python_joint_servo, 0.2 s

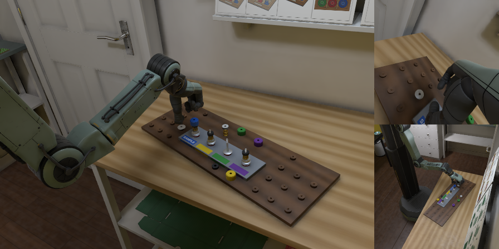R joints -9 11 99 13 -75 -21, 616 146 877, 0 0 -100, 86 50 -1, 20, tips 23 29 128, 23 84 130, 8 53 89, -13 48 80. Torso joints 706. Base. Camera 142 -632 1473, 43 70 -57, 80 -58 -12
arm.servo_j([-0.153, 0.185, 1.729, 0.228, -1.314, -0.365])
arm.gripper.move(0.020)
arm.move_thumb(0.023, 0.029, 0.128)
arm.move_index(0.023, 0.084, 0.130)
arm.move_middle(0.008, 0.053, 0.089)
arm.move_ring(-0.013, 0.048, 0.080)
torso.move(0.706)
base.move(0.000, 0.000, 0.000)

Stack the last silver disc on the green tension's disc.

arm.servo_j([-0.211, 0.170, 1.660, 0.196, -1.212, -0.314])
arm.move_index(0.022, 0.084, 0.131)
arm.move_middle(0.007, 0.052, 0.089)
arm.move_ring(-0.013, 0.048, 0.079)
